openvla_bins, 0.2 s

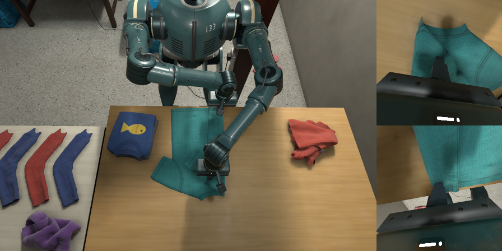R 135 -66 968, -1 42 91, -100 0 -1, 0. L 82 195 842, -2 53 85, -100 -1 -1, 0. Base. Camera 859, 2 -43 -90

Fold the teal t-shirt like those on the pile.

138 128 128 128 128 128 0 132 130 127 128 128 128 0 128 128 128
